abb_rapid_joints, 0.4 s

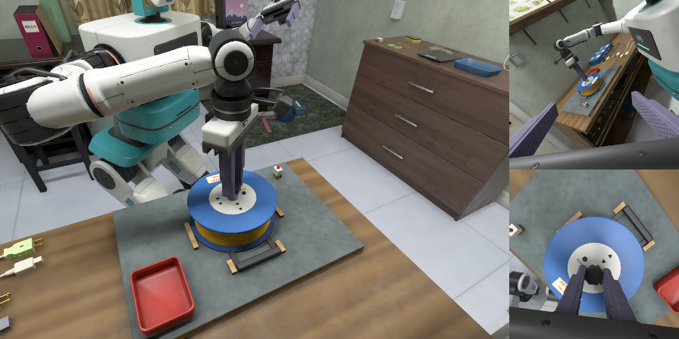R joints 108 54 -91 90 -79 104 37, 481 -315 896, 0 1 -100, 2 -100 -1, 29. L joints -2 73 40 109 -29 87 -72, 323 271 1068, 12 -96 -26, -91 0 -42, 128. Torso joints 194. Base. Camera 676 -695 1282, -29 73 -62, 92 40 4
T_ROB_R: MoveAbsJ [108.0,53.8,-90.6,90.5,-78.8,103.6,36.6], vmax, fine, tool0;
T_ROB_R: g_MoveTo 28.8;
T_ROB_L: MoveAbsJ [-2.0,73.3,39.9,109.3,-28.7,86.6,-72.3], vmax, fine, tool0;
T_ROB_L: g_MoveTo 128.0;
Set_torso [194.1];
Set_base [0.0,0.0,0.0];

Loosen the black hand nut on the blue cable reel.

T_ROB_R: MoveAbsJ [105.9,53.9,-87.2,90.8,-80.3,105.2,-14.5], vmax, fine, tool0;
T_ROB_R: g_MoveTo 19.1;
T_ROB_L: MoveAbsJ [-2.0,73.2,40.1,109.4,-28.7,86.6,-72.2], vmax, fine, tool0;
